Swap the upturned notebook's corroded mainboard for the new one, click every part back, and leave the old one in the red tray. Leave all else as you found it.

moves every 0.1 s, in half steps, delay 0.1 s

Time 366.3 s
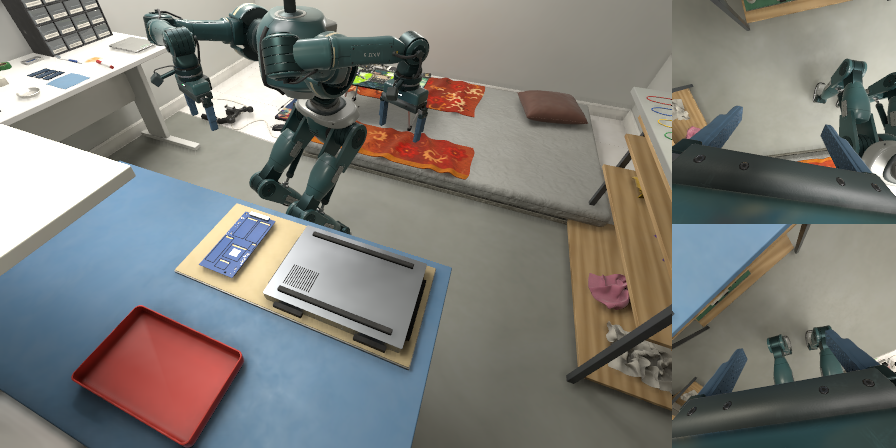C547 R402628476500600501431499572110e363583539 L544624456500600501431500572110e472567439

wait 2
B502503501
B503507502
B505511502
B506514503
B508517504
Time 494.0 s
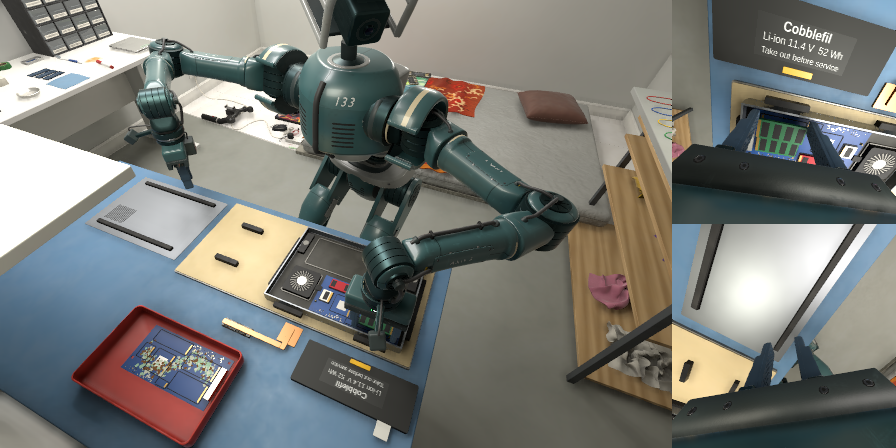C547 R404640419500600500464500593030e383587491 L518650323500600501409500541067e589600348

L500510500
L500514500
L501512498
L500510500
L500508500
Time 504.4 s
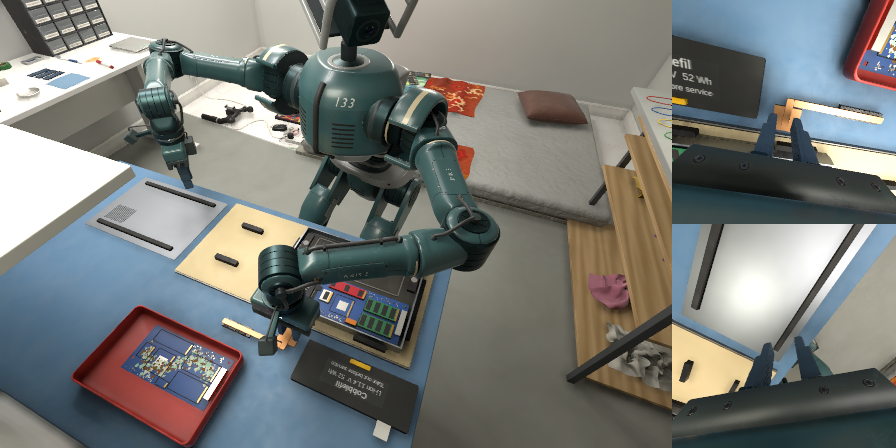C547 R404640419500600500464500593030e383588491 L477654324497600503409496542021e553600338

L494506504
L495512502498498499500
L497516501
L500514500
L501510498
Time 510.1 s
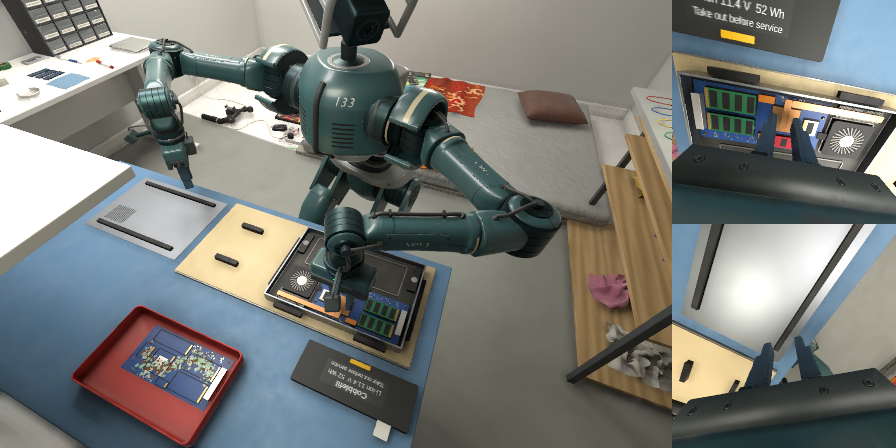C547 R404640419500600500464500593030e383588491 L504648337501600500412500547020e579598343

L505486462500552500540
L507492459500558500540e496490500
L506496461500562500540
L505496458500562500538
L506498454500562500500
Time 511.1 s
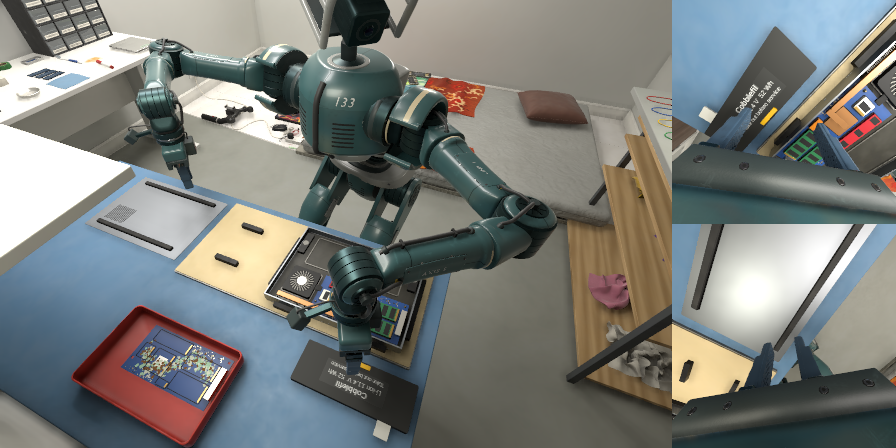C547 R404640419500600500464500593030e383588491 L506645313501600501501499600088e576597342

L505510462500558500500e492498498
L506520461498546499500
L506530461497528501500
L505536471500514500500
L502532486
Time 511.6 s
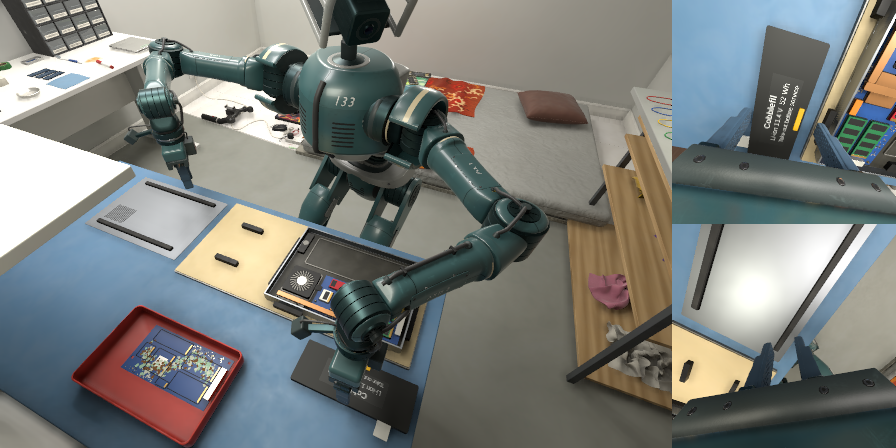C547 R404640419500600500464500593030e383587491 L507651303500600501540499591088e573598341

L502520496
hold
L500500500
hold
L500502500
L500508500
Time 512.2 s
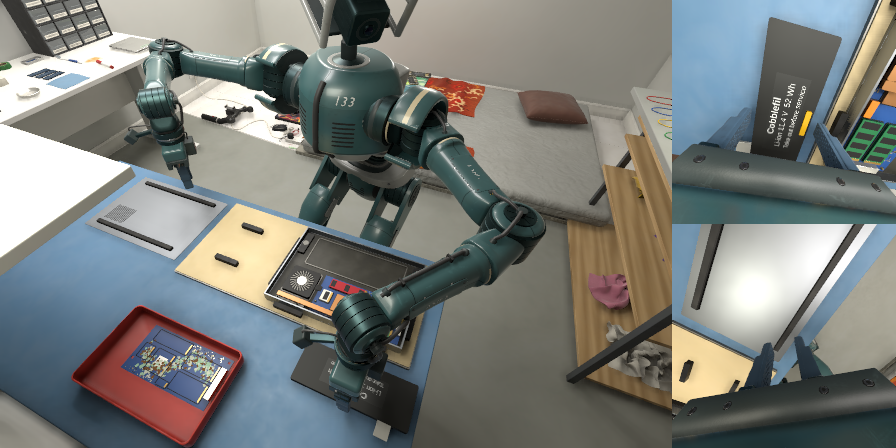C547 R404640419500600500464500593030e383587491 L507654302501600501541499591088e572600341

L501516498
L501518498
L500516500
L498508499
hold
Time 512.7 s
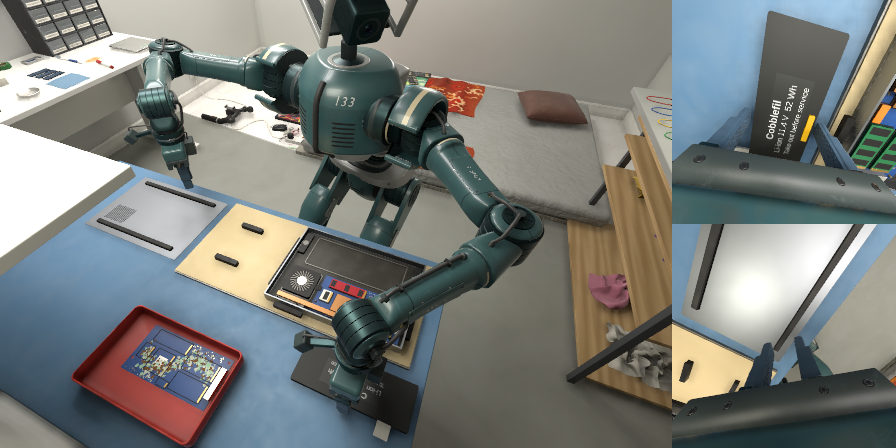C547 R404640419500600500464500593030e383587491 L507658302501600501541499591088e572601341

L500500500
hold
L500500500499500502460
L500500500500500500460
L500500500500500500460
L500500500500500500490
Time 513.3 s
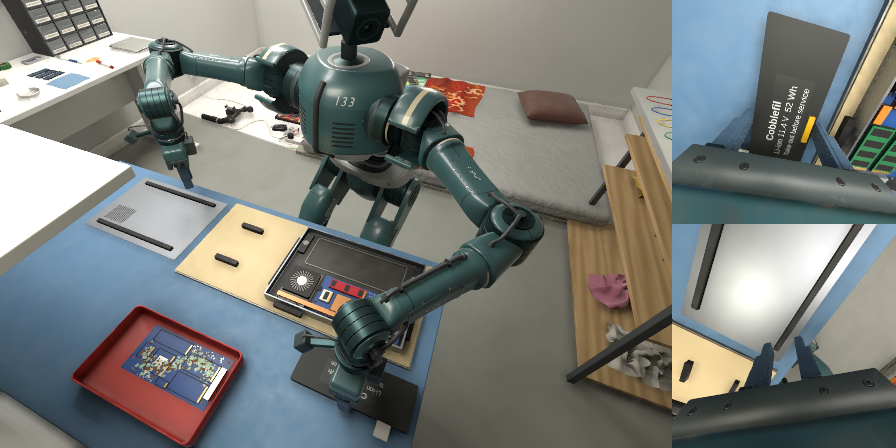C547 R404640419500600500464500593030e383587491 L507658302500600501541499591080e572601341

R497500501 L500498500500500500490
R491502505500506500500 L500490500500500500490
R484506510500514500500 L501476503
R475508515500522500500 L501458507
R467510517500528500500 L499448515
R461512521500532500500 L500448542
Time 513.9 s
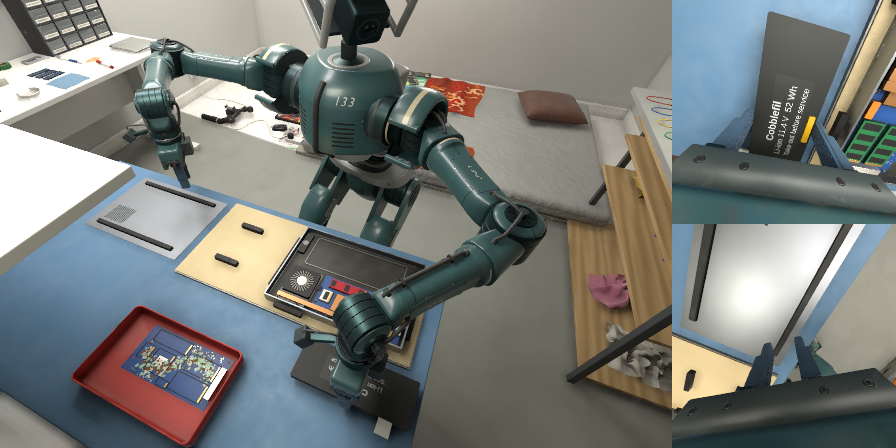C547 R401641421500600500473500596030e383588494 L508653302500600500541500591080e573600341

R458512522500534500500 L502454570e528482511
R457512524500534500500 L507472588e540488515
R457514524500534500500 L505488596e535492515
R458514522500534500500 L505496600
R458514522500536500500 L504498602
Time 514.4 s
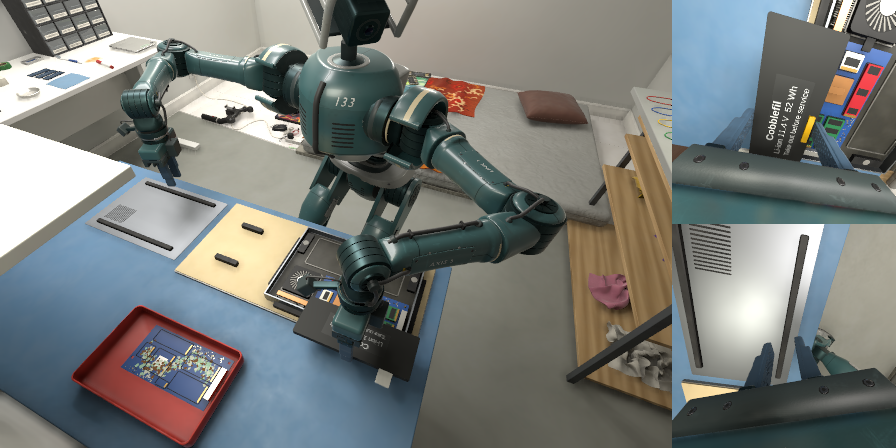C547 R390644427500600500504500600030e384591502 L509644321500600499541501591080e581597344

R464512518500536500500 L505500600
R467516517500534500500 L505502600
R468522516499526502500 L503502599
R472526513499520502500 L504502597504500500500
R482530509 L506508589
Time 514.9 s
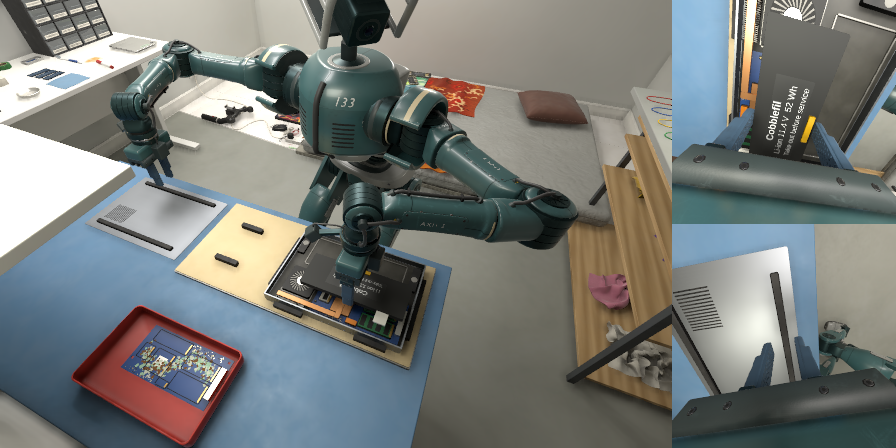C547 R380649432500600500535500594030e385593507 L511644348500600499541501591080e586597346

R490530506500504500500 L506514576
R495518502 L502520552
L500520529
L499514511
L501504503500500500500
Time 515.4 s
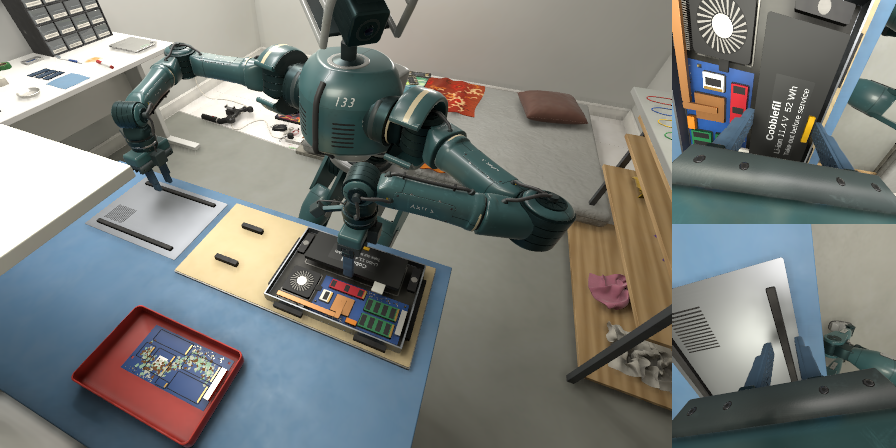C547 R377654433500600500539500592030e385595508 L512648364500600501541499591080e585598346

hold
L500498500
hold
L500502500498500499500
L503506499496500498500
L503512499
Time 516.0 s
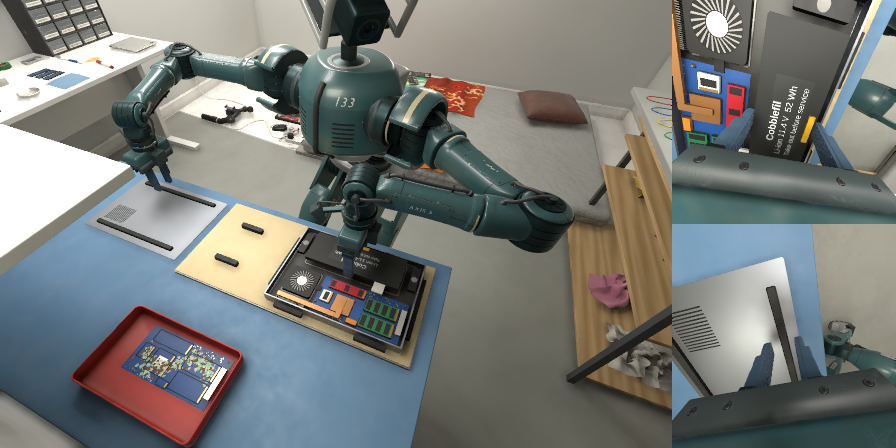C547 R377654433500600500539500592030e385595508 L512649365501600500541500591080e585598346

L501516498
L500516500
L500512500
L500510500
L500512500
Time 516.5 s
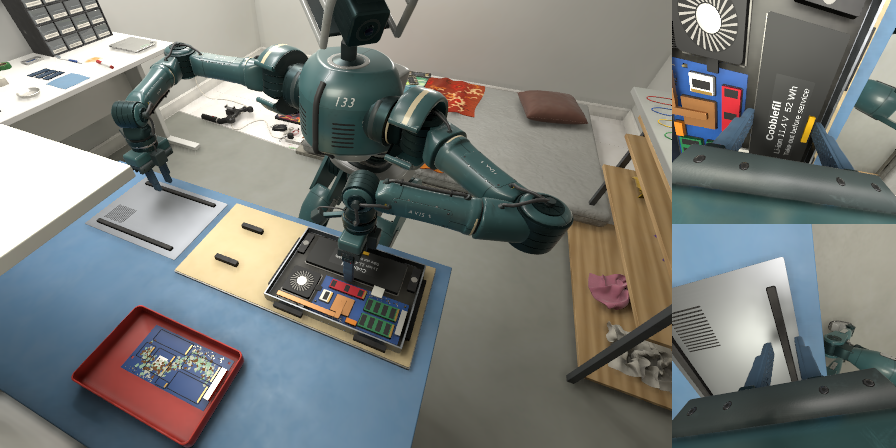C547 R377654433500600500539500592030e385595508 L512653365500600500541500591080e585600346

L501516498
L501520498
R500500500
hold
hold
L500512500498500499510
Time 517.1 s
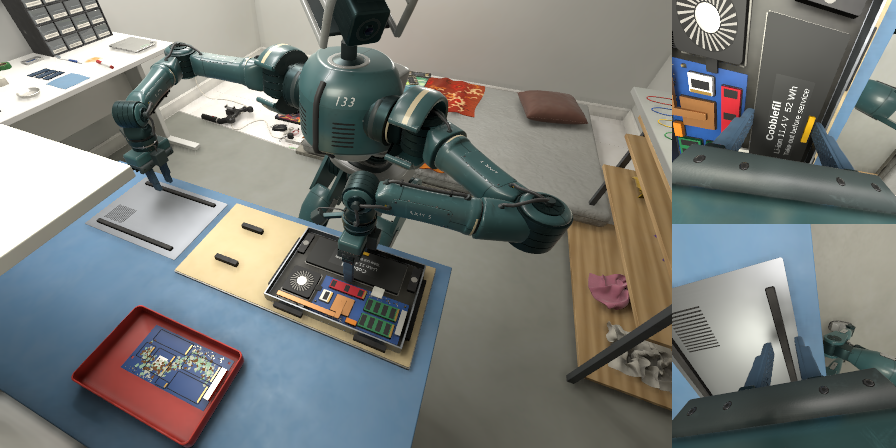C547 R377654434500600500539500592030e385595508 L512653365501600500541500591080e585600346

L500506500498500499503
L502504501
hold
R500500500
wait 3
R500510500 L501492503e499490497
